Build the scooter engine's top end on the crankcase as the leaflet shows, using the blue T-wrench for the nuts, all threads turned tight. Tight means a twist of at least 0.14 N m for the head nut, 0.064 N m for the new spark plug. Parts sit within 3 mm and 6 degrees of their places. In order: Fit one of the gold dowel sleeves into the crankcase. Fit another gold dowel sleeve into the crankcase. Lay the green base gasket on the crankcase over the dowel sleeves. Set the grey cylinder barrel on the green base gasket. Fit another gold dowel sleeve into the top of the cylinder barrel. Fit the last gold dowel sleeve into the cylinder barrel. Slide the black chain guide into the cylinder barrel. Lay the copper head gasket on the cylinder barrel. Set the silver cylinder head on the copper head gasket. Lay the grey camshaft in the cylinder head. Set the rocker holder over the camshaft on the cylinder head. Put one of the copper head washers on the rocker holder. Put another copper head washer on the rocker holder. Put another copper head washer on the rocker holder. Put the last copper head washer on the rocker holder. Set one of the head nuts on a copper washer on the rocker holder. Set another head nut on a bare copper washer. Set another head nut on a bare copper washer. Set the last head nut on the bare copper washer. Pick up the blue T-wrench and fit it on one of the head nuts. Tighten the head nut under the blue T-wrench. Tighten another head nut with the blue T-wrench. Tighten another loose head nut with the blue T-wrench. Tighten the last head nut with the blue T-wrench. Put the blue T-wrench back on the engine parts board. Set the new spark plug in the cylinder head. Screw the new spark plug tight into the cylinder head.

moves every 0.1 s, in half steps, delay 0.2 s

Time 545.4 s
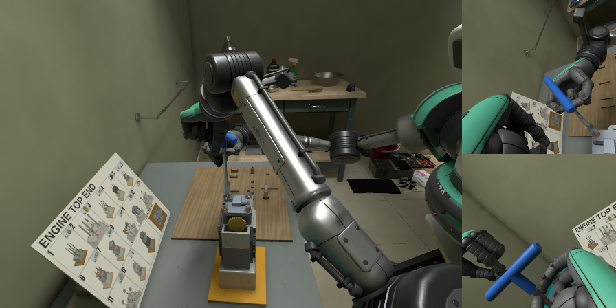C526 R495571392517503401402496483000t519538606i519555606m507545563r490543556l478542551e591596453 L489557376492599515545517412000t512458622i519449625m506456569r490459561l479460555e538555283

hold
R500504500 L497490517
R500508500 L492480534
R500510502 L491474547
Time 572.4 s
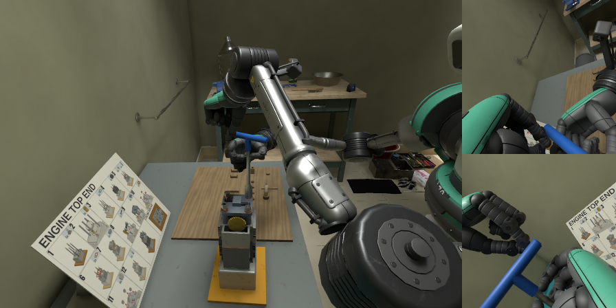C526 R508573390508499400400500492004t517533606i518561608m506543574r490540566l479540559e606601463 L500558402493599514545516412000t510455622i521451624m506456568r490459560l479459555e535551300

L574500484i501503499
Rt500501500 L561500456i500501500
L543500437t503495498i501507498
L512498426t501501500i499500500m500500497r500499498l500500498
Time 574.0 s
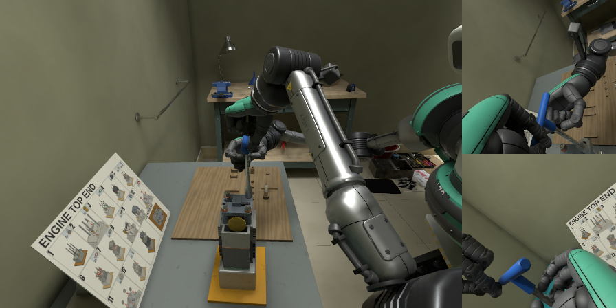C526 R508573390508499400400500492003t517534606i518561608m506543574r490540566l479540559e606601463 L510558383492599515545517412000t510455622i522452624m507456568r490458560l478459554e538554281

L439502542
L455502562t503495499i500502499m500500501l501500501
L485500572t503494499i499504499r500501501
Ri500500501 L514498575t504493498i499505498l500501501e494482556
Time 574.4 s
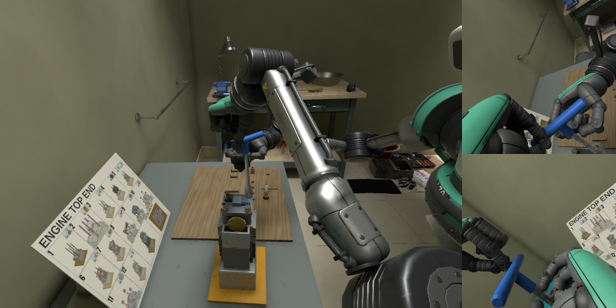C526 R508573390508499400400500492003t517534606i518561607m506543574r490540566l479540559e606601463 L499558389493599515545516412000t510456622i521453624m507456568r490458560l478459554e536554292

Rm500500501 L543498563t504493498i499507497
L562498545t505492498i499508497
L574498516t505491497i499508497
L576498492t505490497i499509496
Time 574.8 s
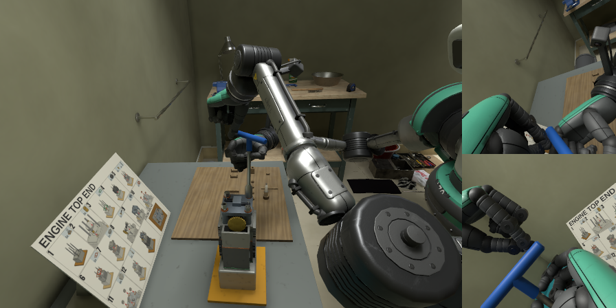C526 R508573390508499400400500492004t517533607i518561608m506543574r490540566l479540559e606601463 L503558404493599515545516412000t510453622i521454624m507456569r490459561l478460556e535551301

L564500463t504499500i498504498m500500497r500500497l501499498
L548500440t503503501i497500500r500499498
Rt501502499 L518498425t502507502i496493502m500500499l500499499e513506428
Rt500500499 L491500422t504502501i499498501r499499501
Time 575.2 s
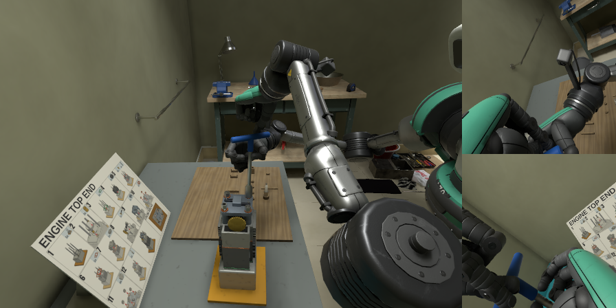C526 R508573391508499400400500492004t517533607i518561608m506543574r490540566l479540559e606601463 L518558400492598515545517412000t511451622i521456624m507456567r490459560l479460554e536552292

L461500434t503506502i499494502m500501504r499500503l500501502
Rt500499500 L440500452i500494502m500501505r500501504l501501504
L427500481i500494502m500500505r500501504
L424500508t503504501i500496501l500501503
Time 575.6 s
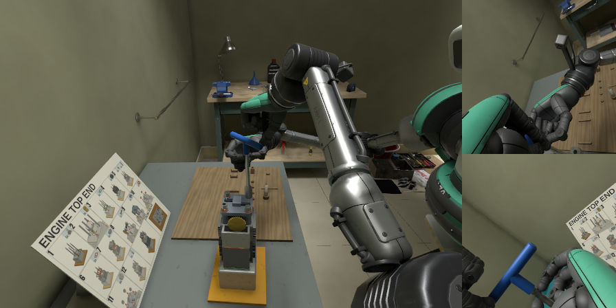C526 R508573390508499400400500492004t517533606i518561608m506543574r490540566l479540559e606601463 L514558385492598515545517412000t509453622i519453624m507457569r490459561l478460555e538554281

L436500537t503501500i501501500l500500501
Ri500499499 L452500558i502501500m500500498r500500499l500500499
L479500571t504497499i501501500r500500498l500499498
Ri500499500 L508498576t504499500i499498500e493480560
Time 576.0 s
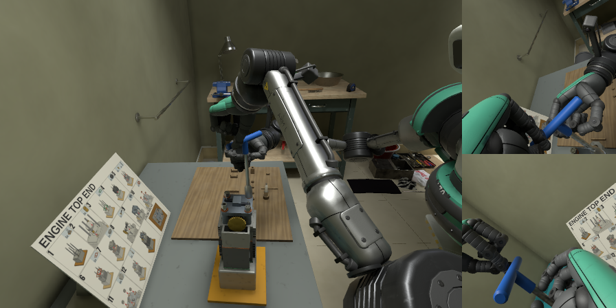C526 R508573390508499400400500492004t518533606i518561608m506543574r490540566l479540559e606601463 L499558389493599515545517412000t509454621i520455624m507456573r490460564l479461559e536554291

L537498566t505499501
L560498550t505498501i499500500l501500500
Rt500501500 L573498521t505498500i499499500m500500501r500500501
L577498496t505502502i498494502l501501501
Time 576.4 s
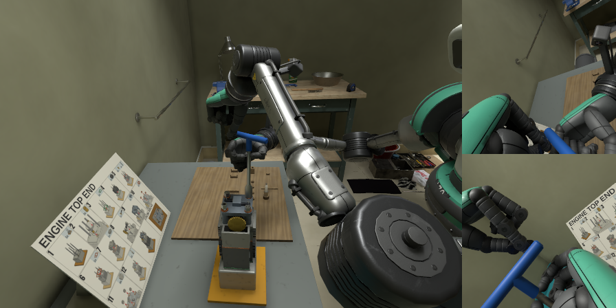C526 R508573390508499400400500492004t518532606i518560608m506543574r490540566l479540559e606601463 L502558403493599515545516412000t509454622i520456623m507456571r490460563l478460557e535551301

L569498469t506489497i501511495r500500501
Rt500503498 L555500447t507492498i502509496m500500497r500500497l500500498
L525500430t507506502i500495502r500499498
L496500423t506505502m499500500r500499500l500499500e515508430
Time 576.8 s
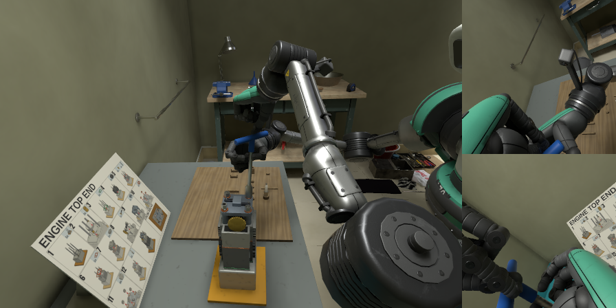C526 R508573390508499400400500492005t518531608i518560608m506543574r490540566l479540559e606601463 L517557401492598515545517412000t507452622i518455623m507456571r490460564l479461558e536552293

L464500429t505504502i495492502m500500503r500500503l500500502
Rt500499501 L443498446m500500504l500501503
L428498475m500500503r500501502
Rt500499500 L425500504r500500502
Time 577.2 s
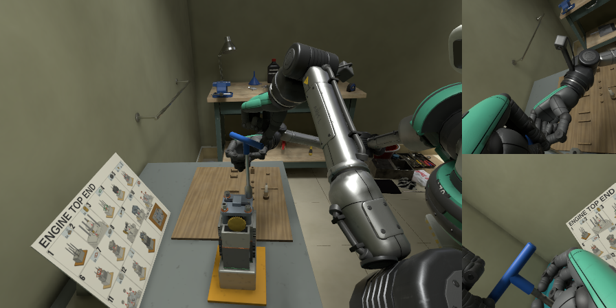C526 R508573390508499400400500492003t518534606i518561608m506543574r490540566l479540559e606601463 L514558386492598515545517412000t508454623i518454624m506456571r490459564l478460557e538554281

L433502535t509479491i505520489r500500501
L447500555t507487495i503512494m500500497r500500497l501499497
L475500570t507497499i502502499r500500497
L504500575t506502501i501495502m500500497r500500497e493484558
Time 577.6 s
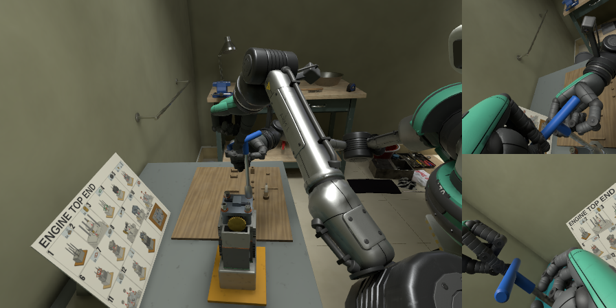C526 R508573390508499400400500492004t518533606i518561608m506543574r490540566l479540559e606601463 L500558388493599515545517412000t507453622i518458622m506456573r490460565l478461559e536554290

L533498569i501496502m500500497r500500497l500500498e496486545
L555498553i500494503m500500497r500499498l500499498e499486529
L570498527i500495502
Rt500501500 L577498500t504506502i500491503m501500500r500499500l500500501
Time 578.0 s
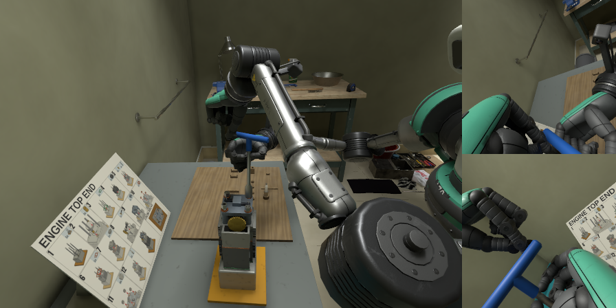C526 R508573390508499400400500492004t518533606i518560608m506543574r490540566l479540559e606601463 L500558402493599515545516412000t509452622i520458622m506456570r490460561l479460555e535551300

Rt500502499 L572500470t504501500i501499500m500500502r500500502l500501502
L555498449r500500501
Rt500503498 L528500432t505495499i502506498m500500501
L500500425t505497500i500498501m500500501r500500501
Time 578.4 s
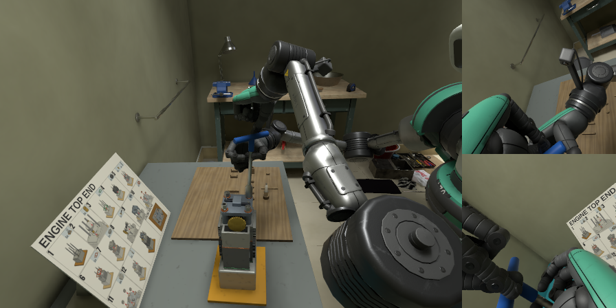C526 R508573390508499400400500492005t518531608i518560608m506543574r490540566l479540559e606601463 L515558402492598515545517412000t509453621i520456623m507456569r490459561l478460555e535551297

Rt500500499 L469500435i498497501
Rt500499500 L450498450t503505502i496492502m500500502r500500502l501500501
L463498475t504506503i497493502m500500502r500501502l501500502
L484500493t507485494i502514493m500500501r500500501l500500501
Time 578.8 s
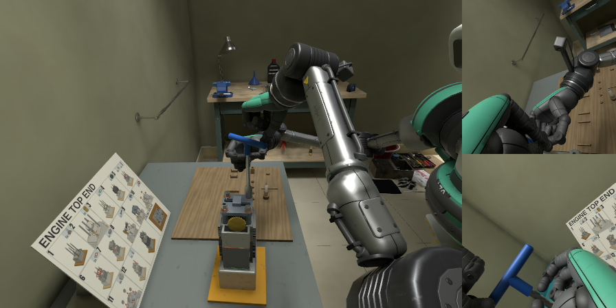C526 R508573390508499400400500492003t518534606i518561608m506543574r490540566l479540559e606601463 L515558387492598515545517412000t510451621i520456623m506456570r490459563l478460556e538554283

Lt508483493i503516492m500500498r499500498l500500499
Lt507491497i502508497m500500497l501500498
Lt507501501i501497502m500500497r500500497l501499498
Lt505508503i499490504m500500497r500500497l500500498
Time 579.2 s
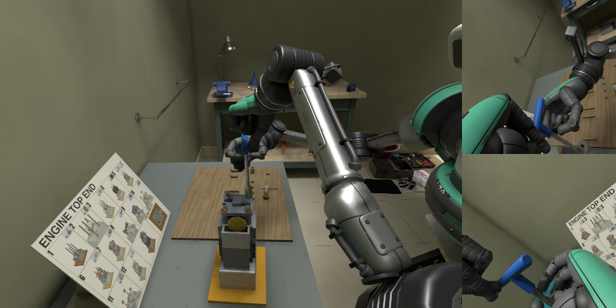C526 R508573391508499400400500492004t517533606i518561608m506543574r490540566l479540559e606601463 L511558385492599515545517412000t508450621i519459622m506456571r490459563l479460557e538554282

Lm500500499r500499499l500500499
Lt503506502m500501502r500500502l500500502
Li500494502m500501504r500500504l500500503
Lm500500504r500501504l500501503
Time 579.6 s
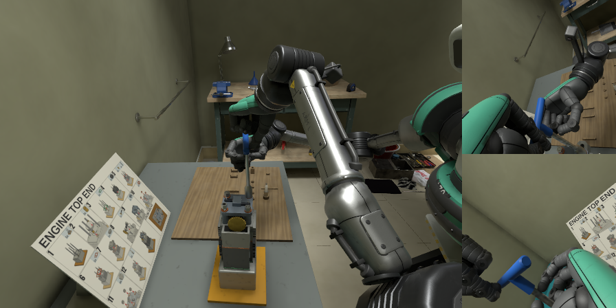C526 R508573390508499400400500492004t517533606i518560608m506543574r490540566l479540559e606601463 L511558385492599515545517412000t509453622i519454624m506456568r490459560l479460555e538554282

Lt503505501m500500503l500501502
Lm500500502r500500502
Lt503504501i501495502l501500501
Lt503502501i501496501
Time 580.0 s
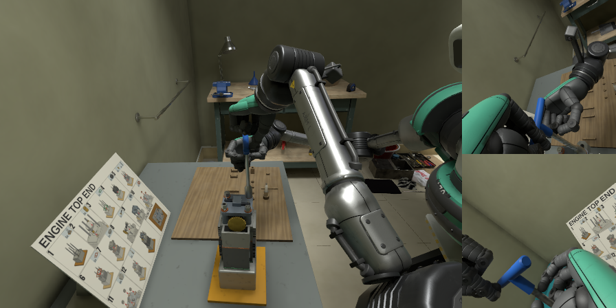C526 R508573390508499400400500492004t517533606i518560608m506543574r490540566l479540559e606601463 L511558385492599515545517412000t509454622i519454624m506457573r490460565l478461558e538554282

Li501497501m500500499r500500499l500500499
L491500498t503501500i501497501m500500497r500500497l500499498
L481500495
L475500497i501497501m500500497r500500497l500499498
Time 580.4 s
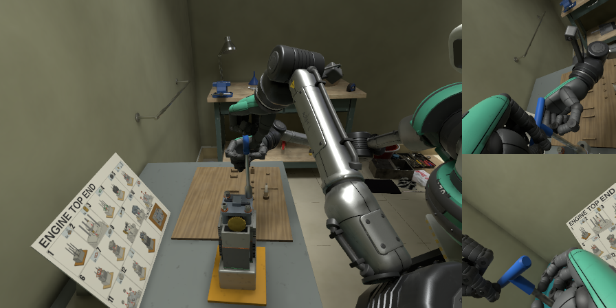C526 R508573390508499400400500492004t517533606i518561608m506543574r490540566l479540559e606601463 L511558385492599515545517412000t509453621i520455624m506457572r490460564l479461558e538554282

L476498501i501500501r500499498l500500498
L486498501m500500498r500499498
hold
Lt501501501
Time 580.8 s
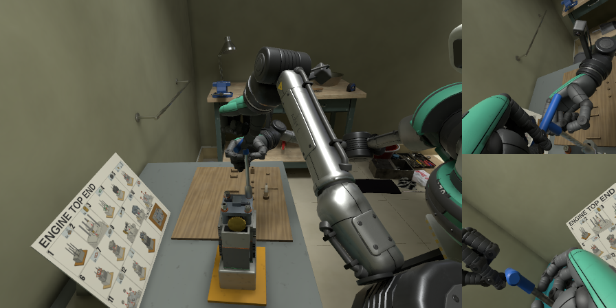C526 R508573391508499400400500492004t517533606i518561608m506543574r490540566l479540559e606601463 L506558384492599515545517412000t510454621i521456624m506457569r490459561l478460556e538555283

Ri500500499 Li501498501
L500500500
hold
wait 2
L491500504
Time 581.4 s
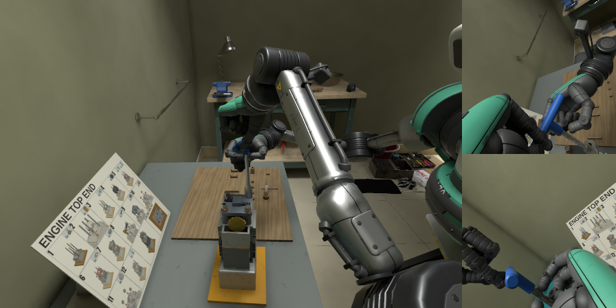C526 R508573390508499400400500492004t517533606i518561607m506543574r490540566l479540559e606601463 L506558384492599515545517412000t510454621i522456624m506457568r490459561l478460555e538555283

L481500508t502501500e498494509
Ri500499501 L478500510e496492513
L480500512
L489498508
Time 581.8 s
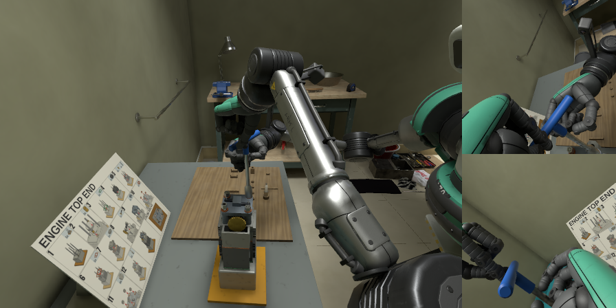C526 R508573390508499400400500492004t517533606i518561608m506543575r490540566l479540559e606601463 L503558386492599515545517412000t510454621i522456624m506457568r490459561l478460555e537554285

L496498503
Lt502497500i500502499
Lt503497500i499502499m500500501r500500501
Li499502499
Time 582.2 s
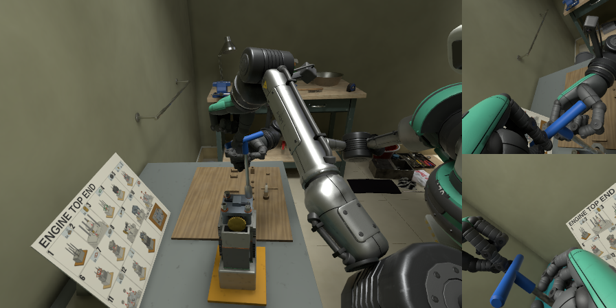C526 R508573391508499400400500492004t517533606i518561608m506543575r490540566l479540559e606601463 L501558387492599515545517412000t510454621i522456623m506457568r490459561l478460555e537554286

Ri500499499 Lt504497500l501500501
Li498502499
L495500507m500500501
L488500514
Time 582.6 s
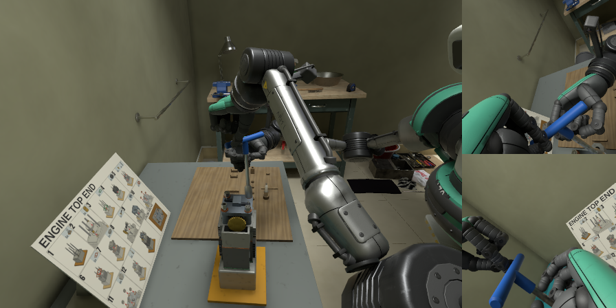C526 R508573391508499400400500492004t517533606i518561608m506543575r490540566l479540559e606601463 L501558387492599515545517412000t510453622i521456623m506457569r490459562l479460556e537554286

L486500521t505497500i499503499r500500501
L488500523t506497500r499500500
Lt506504503i497494502r500500501
Lm500500502r500501502l500500502
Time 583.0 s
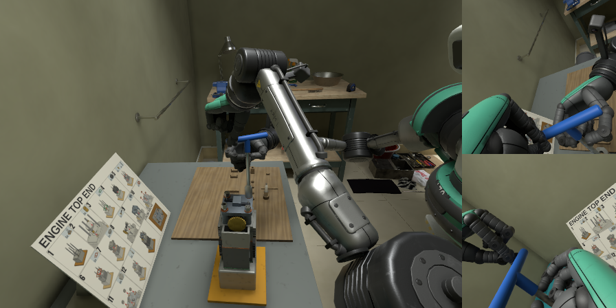C526 R508573390508499400400500492003t517533606i518560607m506543574r490540566l479540559e606601463 L499558391493599515545517412000t509453622i519456623m506457570r490459562l479460556e536553290

Ri500500501 L502498500t507503502m500500503
Lr500501502l500500502
Lm500500502
Lr500500501
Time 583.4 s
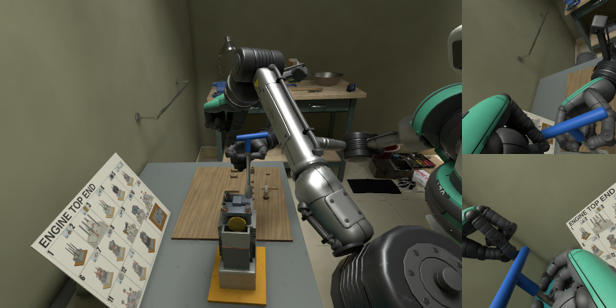C526 R508573390508499400400500492004t517533606i518561608m506543574r490540566l479540559e606601463 L499558391492599515545517412000t508454623i518454624m506457573r490460565l479460558e536553291

Ll500501501
Ri500500499 L500500502r500500501
Lt507503501i500495502
Lt506503501i500494502
hold
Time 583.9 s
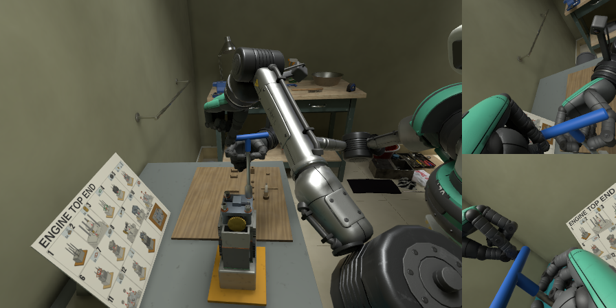C526 R508573390508499400400500492004t517533606i518560608m506543574r490540566l479540559e606601463 L499558391492599515545517412000t508454623i518454624m506457574r490460566l479461560e536553291

Li500494502
Lt505504501
Li500494502
Rm499501500
Lt505502501i501495502
L499498504r500500499
L497498515t504502501m500500499l500499499
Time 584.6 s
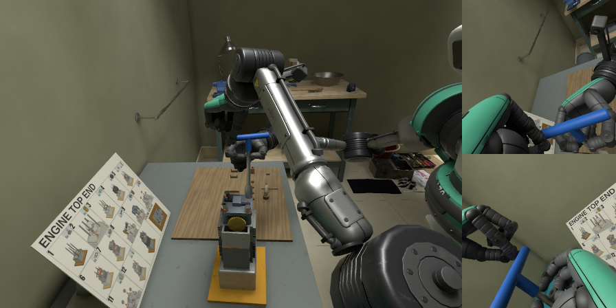C526 R508573390508499400400500492004t517533606i518561607m506544574r490540566l479540559e606601463 L499558391492599515545517412000t508455622i519454624m506457574r490460566l479461560e536553291

L498498523
Rm500499501 L501500526
L502500520i501495502r500499499
Rm501499501 L502498510m500500499
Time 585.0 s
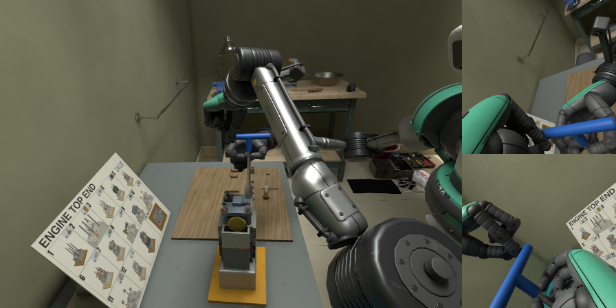C526 R508573390508499400400500492004t517533606i518561608m506544574r490540566l479540559e606601463 L498558395492599515545517412000t509455622i520455624m506457573r490460565l478461559e535553295

Li501494502
Lt503503500
Rt500501500 Li501493502
Lt503502500i501494502
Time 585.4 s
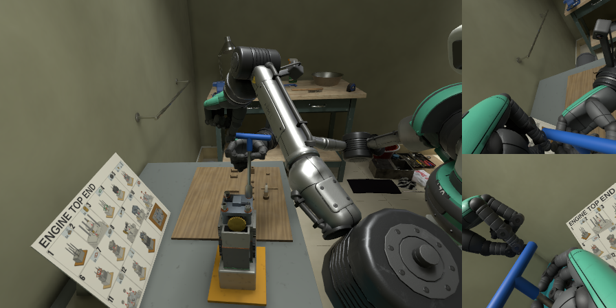C526 R508573390508499400400500492004t518533606i518561607m506543574r490540566l479540559e606601463 L498558396492599515545517412000t509455622i520455624m506457572r490459564l478460559e535552296

Lt502500500i501495502m500500499r500500499l501500499
Rt500501500m500501500 L503500506m500500498r500500498l501500498
L505500515m500500497r500500497l500500498
L510500522l500500498
Rt500501500 L515500526
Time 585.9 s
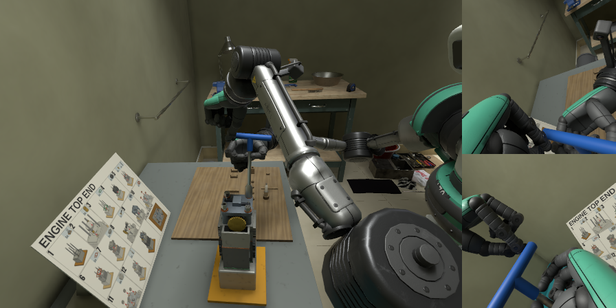C526 R508573390508499400400500492004t517533607i518561607m507543575r490540566l479540559e606601463 L498558397492599515545517412000t509455621i520456623m506457571r490459563l479460558e535552296

L514500520
L508500511i501495502m500499499l500499499
hold
Rt500502499
